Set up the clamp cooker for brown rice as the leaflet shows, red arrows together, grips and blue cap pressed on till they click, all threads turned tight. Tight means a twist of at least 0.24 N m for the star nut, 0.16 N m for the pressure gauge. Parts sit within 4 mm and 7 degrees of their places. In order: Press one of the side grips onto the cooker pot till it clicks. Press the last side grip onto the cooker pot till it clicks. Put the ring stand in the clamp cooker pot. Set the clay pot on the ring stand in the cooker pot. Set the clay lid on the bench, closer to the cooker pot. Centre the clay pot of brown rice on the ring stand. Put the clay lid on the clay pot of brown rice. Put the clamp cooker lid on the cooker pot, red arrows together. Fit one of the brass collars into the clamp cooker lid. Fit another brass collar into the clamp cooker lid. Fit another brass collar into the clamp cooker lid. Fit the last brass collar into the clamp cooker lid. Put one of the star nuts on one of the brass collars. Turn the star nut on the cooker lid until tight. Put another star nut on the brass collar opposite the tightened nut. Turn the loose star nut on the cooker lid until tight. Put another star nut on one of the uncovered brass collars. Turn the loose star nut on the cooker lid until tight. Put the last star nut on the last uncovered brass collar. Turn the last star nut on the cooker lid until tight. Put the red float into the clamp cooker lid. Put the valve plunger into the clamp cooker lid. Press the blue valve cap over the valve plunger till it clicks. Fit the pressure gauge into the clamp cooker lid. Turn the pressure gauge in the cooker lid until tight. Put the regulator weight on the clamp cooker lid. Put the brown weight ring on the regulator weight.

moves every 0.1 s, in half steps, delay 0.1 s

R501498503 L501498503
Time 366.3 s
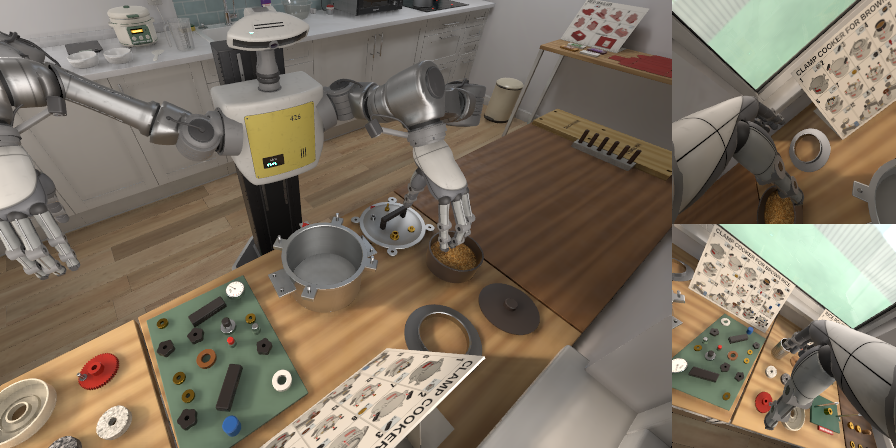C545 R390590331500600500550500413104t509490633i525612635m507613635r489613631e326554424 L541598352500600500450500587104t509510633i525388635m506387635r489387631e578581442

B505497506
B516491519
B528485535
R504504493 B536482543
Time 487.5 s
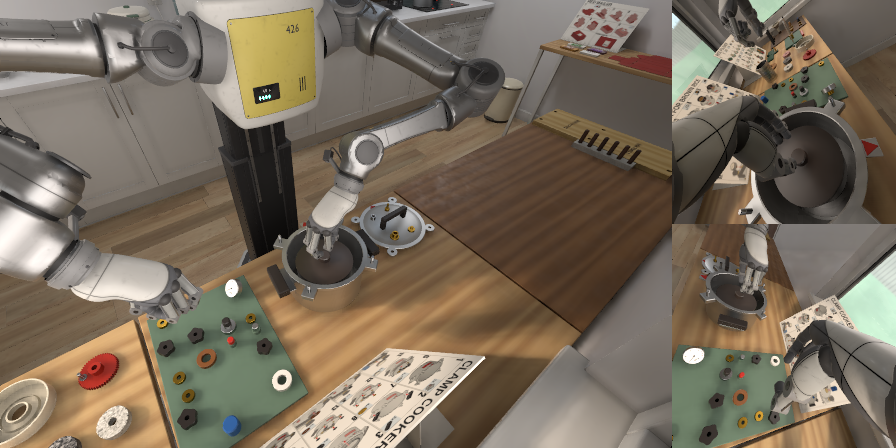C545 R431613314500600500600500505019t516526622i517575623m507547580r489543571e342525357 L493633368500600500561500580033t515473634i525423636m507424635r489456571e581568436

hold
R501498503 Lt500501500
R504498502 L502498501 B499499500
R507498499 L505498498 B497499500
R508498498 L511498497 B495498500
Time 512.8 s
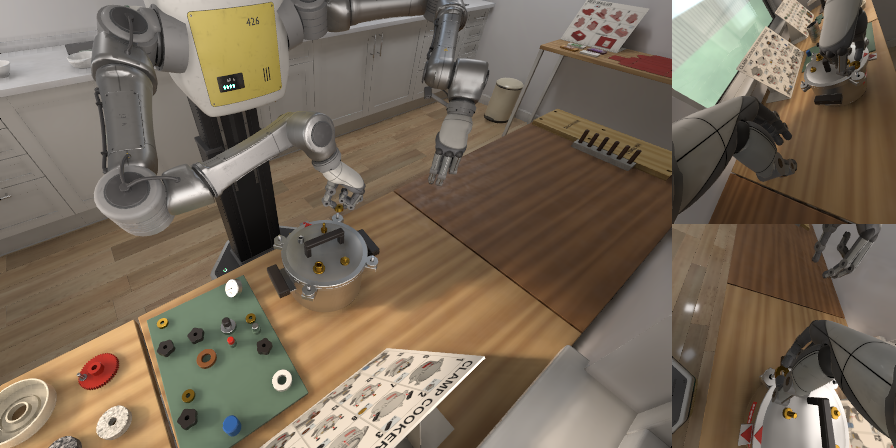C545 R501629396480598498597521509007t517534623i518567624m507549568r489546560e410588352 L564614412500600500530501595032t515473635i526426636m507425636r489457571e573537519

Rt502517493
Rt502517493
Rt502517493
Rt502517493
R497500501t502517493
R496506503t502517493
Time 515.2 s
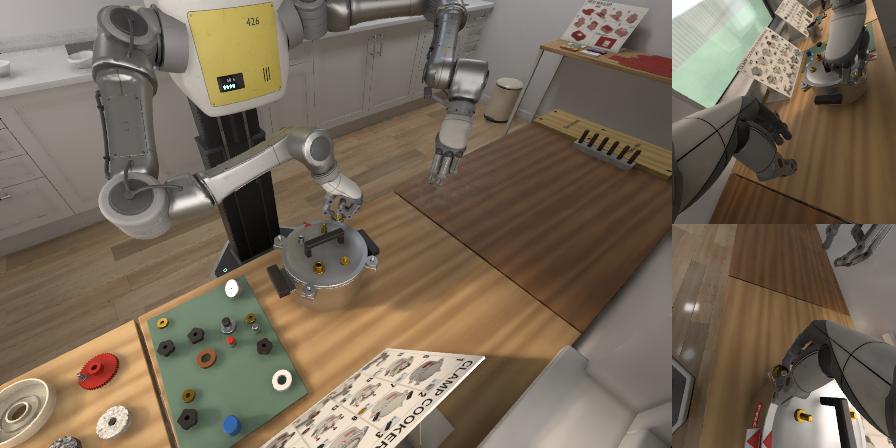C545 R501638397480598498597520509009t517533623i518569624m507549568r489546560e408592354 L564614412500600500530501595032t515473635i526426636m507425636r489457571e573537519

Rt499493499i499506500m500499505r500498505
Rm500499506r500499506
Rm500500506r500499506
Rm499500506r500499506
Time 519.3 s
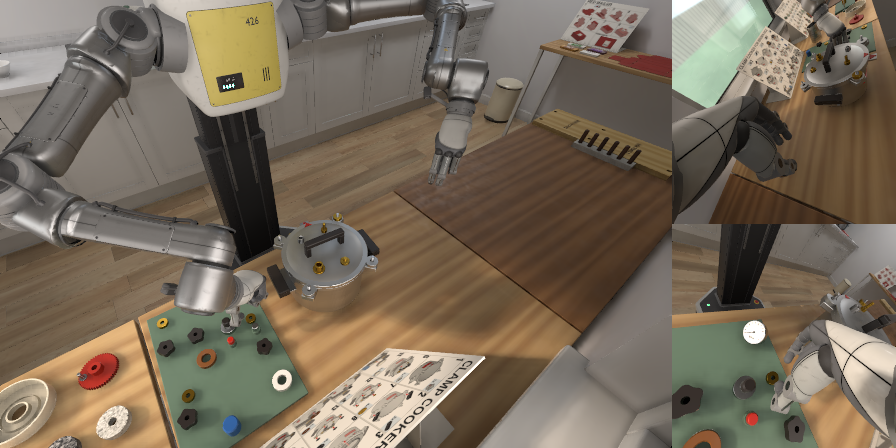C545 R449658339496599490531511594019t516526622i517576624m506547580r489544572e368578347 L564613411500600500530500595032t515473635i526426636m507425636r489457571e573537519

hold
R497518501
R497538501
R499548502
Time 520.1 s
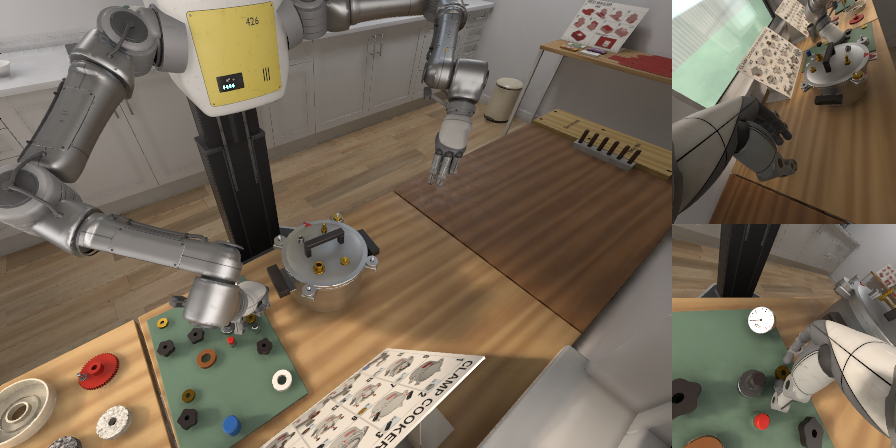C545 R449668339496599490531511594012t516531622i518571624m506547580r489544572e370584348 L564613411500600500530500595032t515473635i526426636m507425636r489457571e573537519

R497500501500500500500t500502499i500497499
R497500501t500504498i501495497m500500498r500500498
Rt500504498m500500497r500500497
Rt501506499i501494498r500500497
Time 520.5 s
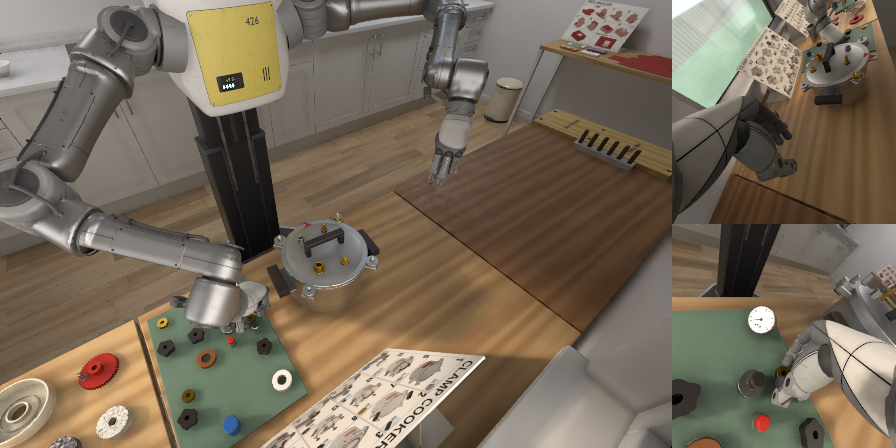C545 R449668339496599490531511594008t517533622i519568623m506547578r489544570e371583348 L564614411500600500530500595032t515473635i526426636m507425636r489457571e573537519

Rt501507499i501494499m500500497r500501497
R499494502t501508499i501493499
R499488502t501508498i501492498m500500497r500501498
R497478501t501509497i501492497r500500498
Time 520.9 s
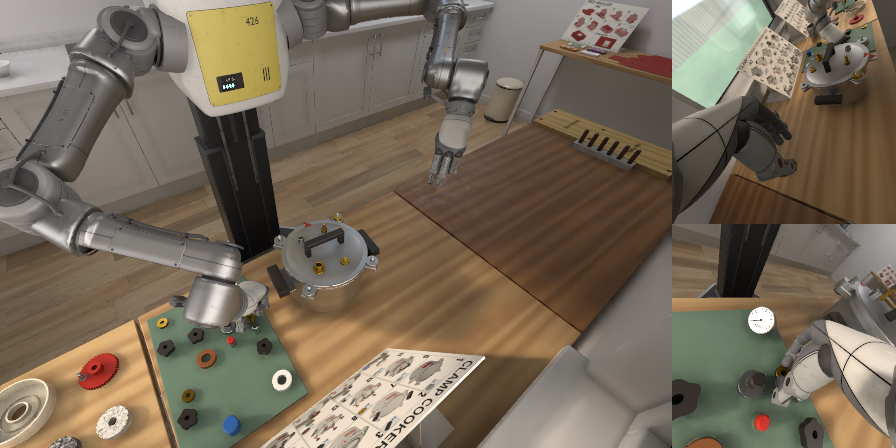C545 R449667339496599490531511594007t517534623i519567624m507547575r489545567e370583348 L564613411500600500530500595032t515473635i526426636m507425636r489457571e573537519

R497466501t501510496i501492496m500500498r500500498
R502446505t501511496i501491496m500501498r500500498
R506424514498498499500t501512496i501490496
R511412531497496501500t502513496m500501498r500501498
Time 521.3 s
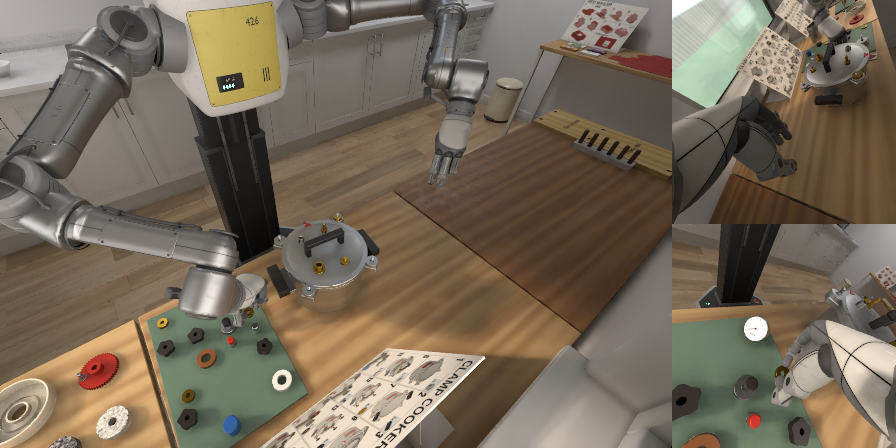C545 R449657340497599489531511594007t517534623i518567624m507548572r489545564e368578346 L564613411500600500530500595032t515473635i526426636m507425636r489457571e573537519

R516410547495494502500t501514495i502489495
R524418562495494502500t501514495i502488495m500500498
R531424573495494502500t501515494i502487494r500500499
R534434581496494503500t502516494i503486494r500500499e531478489
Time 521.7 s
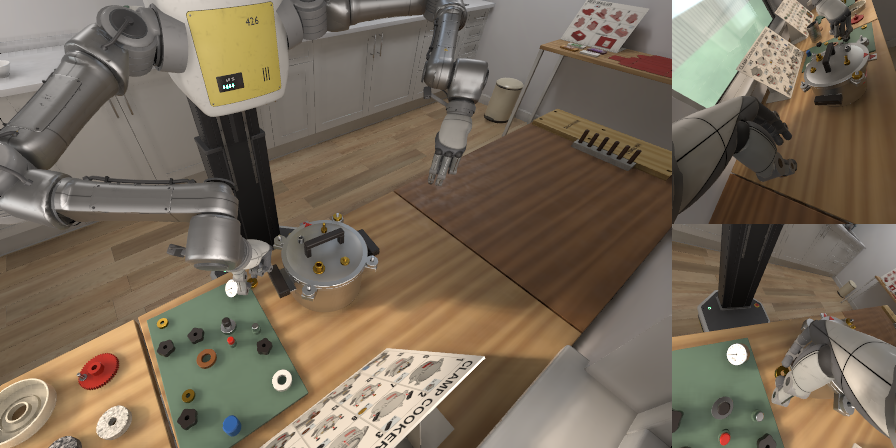C545 R454640352496599484527516595007t517534623i518567624m507548570r489546563e368571344 L564613411500600500530500595032t515473635i526426636m507425636r489457571e573537519

R534440586496494503500t502517493m500500499r500501498e538478488
R534448589496494503500t502517493i503485493m500500498
R536458589497496501500t502517493
R530478575497496501500t502517493m500501499r500500499
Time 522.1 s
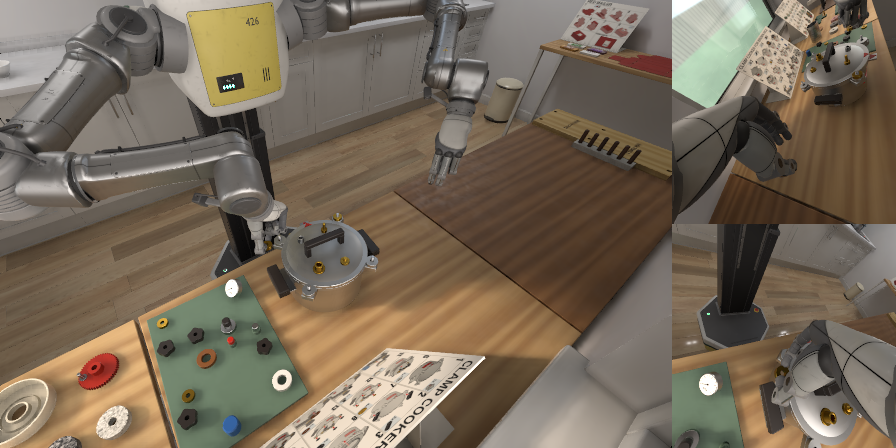C545 R461630367495598481523520595007t517534623i519567624m507548569r489546561e373567343 L564614411500600500530500595032t515473635i526426636m507425636r489457571e573537519

R518500551t502517493
R508508527500498500500t502517493
R501504512t502517493
Rt502517493
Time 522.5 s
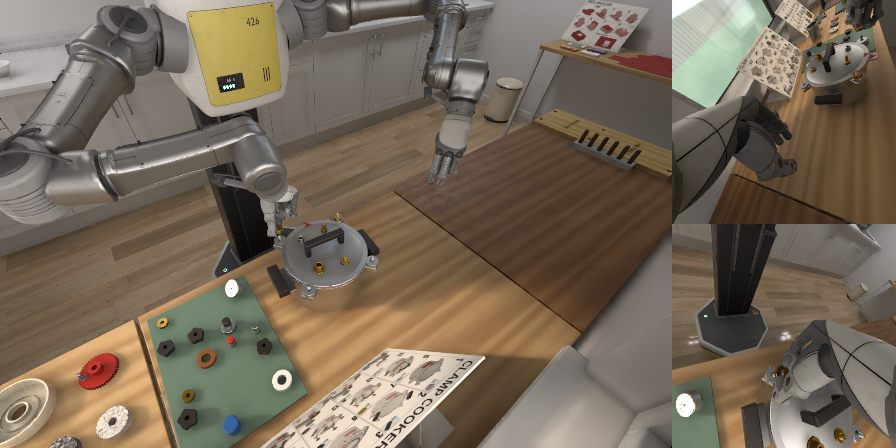C545 R465629377495598480521521596007t517534623i519567624m507549568r489546560e381569342 L564614411500600500530500595032t515473635i526426636m507425636r489457571e573537519

Rt502517493
Rt502517493
R497506501
R498520499
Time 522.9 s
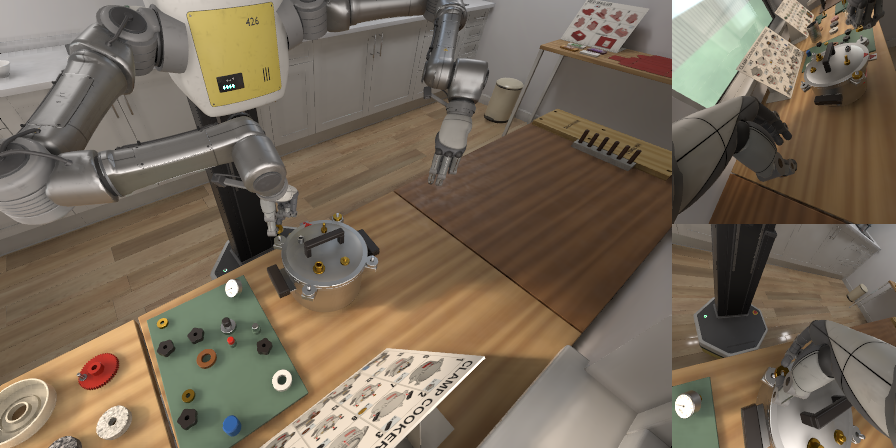C545 R465629377495598480521521596007t517534623i519567624m507549568r489546560e381569342 L564613411500600500530500595032t515473635i526426636m507425636r489457571e573537519

R498528499
R497530501
R496522503
hold
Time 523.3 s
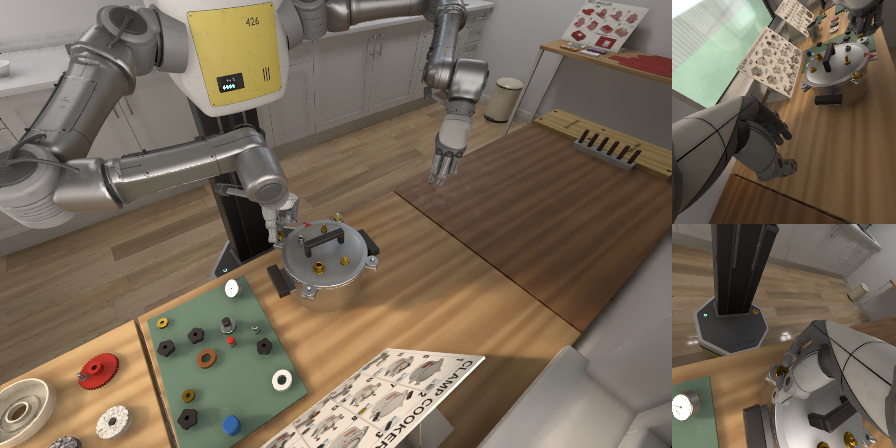C545 R465635377495598480521521596007t517534623i519567624m507549568r489546560e381573343 L564614411500600500530500595032t515473635i526426636m507425636r489457571e573537519

R499500502
hold
hold
R497504501
R497510501t502513495i501489496
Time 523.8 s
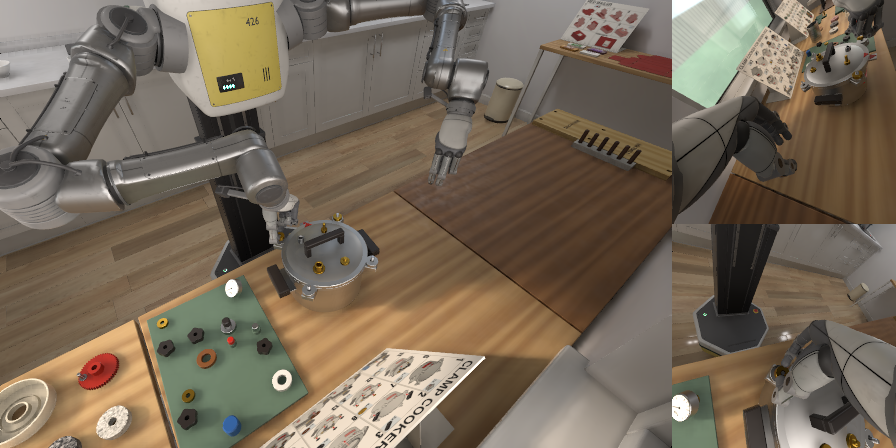C545 R465636377495598480521521596007t517534623i519567624m507549568r489546560e381573343 L564613411500600500530500595032t515473635i526426636m507425636r489457571e573537519

R497510501t500505499i500496499
Rt500499500i500501500
R497498501
Rt500499500i500501500
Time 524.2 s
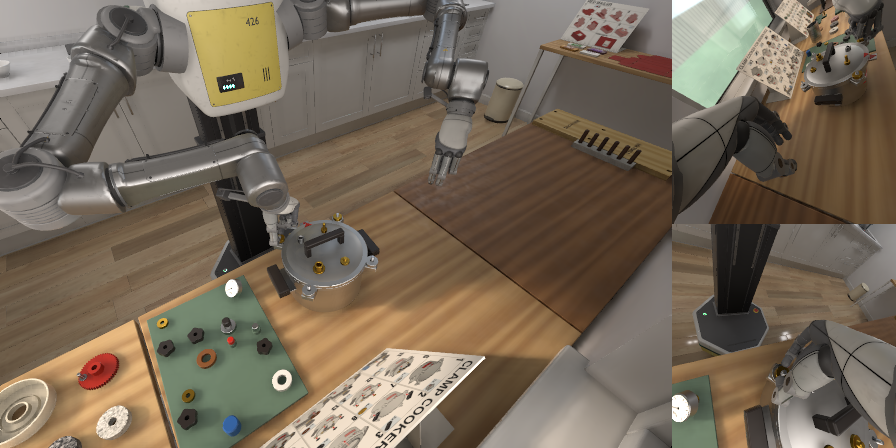C545 R465637377495598480521521596008t517534623i519567624m507549568r489546560e381574344 L564613411500600500530500595032t515473635i526426636m507425636r489457571e573537519

Rt500498500i500501500
Rt500496500i500503500
Rt499493499i499507499m500499503r500499503
Rm500499506r500498506
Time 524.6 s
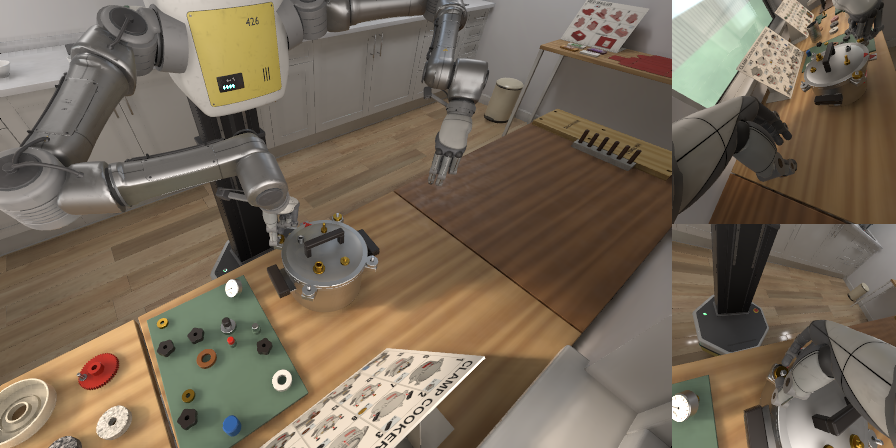C545 R465637377495598480521521596012t516531623i519570624m507549568r489546560e381574344 L564613411500600500530500595032t515473635i526426636m507425636r489457571e573537519

Ri499504500m500500506r500497507
Rt500499500m500500507r500498507
Rm500499506
Rm500499505r500500503
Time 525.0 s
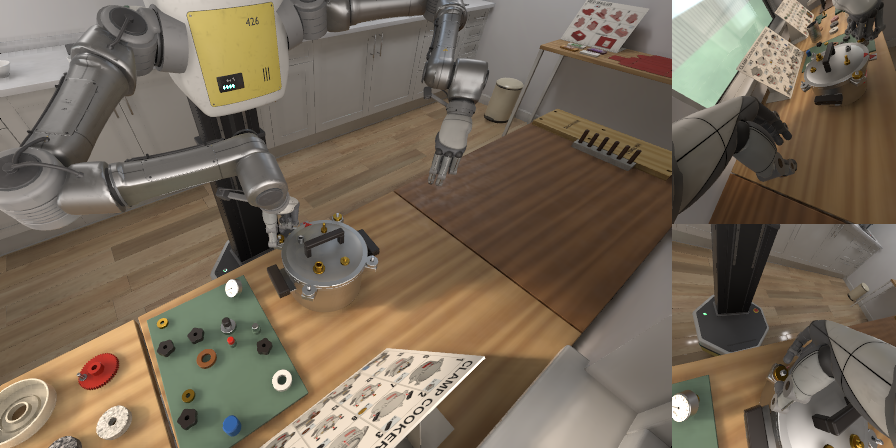C545 R465637377495598480521521596019t516526622i518575624m507548576r489543569e381574344 L564613411500600500530500595032t515473635i526426636m507425636r489457571e573537519

hold
Rr500500501
R497496501
R497478501
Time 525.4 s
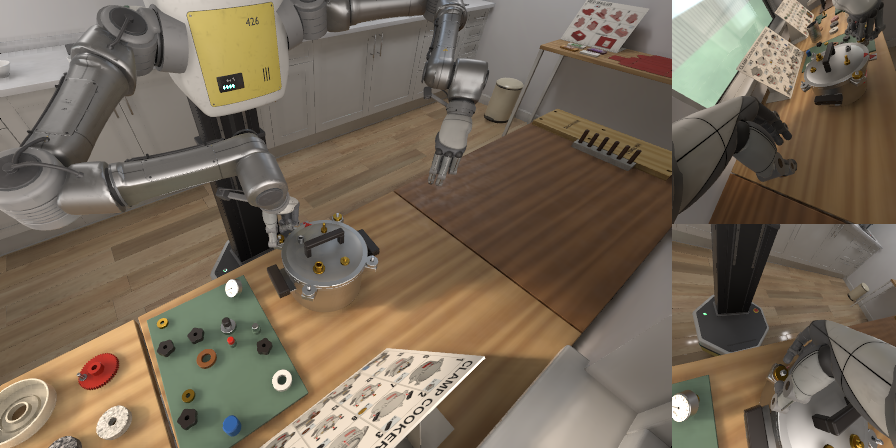C545 R465637377495598480521521596019t516526622i518575624m507547580r489543571e380574344 L564613411500600500530500595032t515473635i526426636m507425636r489457571e573537519

R490460497500502500500i499501500
R466460479501510498500
R437474462503520499500
R415500450503526499500
